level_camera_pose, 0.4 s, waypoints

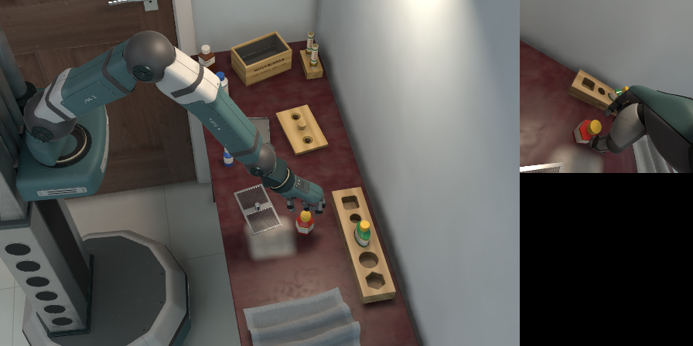R 111 1382 885, 0 100 0, 99 0 -16, 30, tips 15 16 124, 15 78 125, 6 44 74. Base. Camera 2255, 0 81 59, 100 0 0
R528845471500600500599500484030t500500500i500500500m500500500 B500500500

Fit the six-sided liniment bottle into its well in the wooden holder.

R528851472500600500599500484020t500507500i500493500
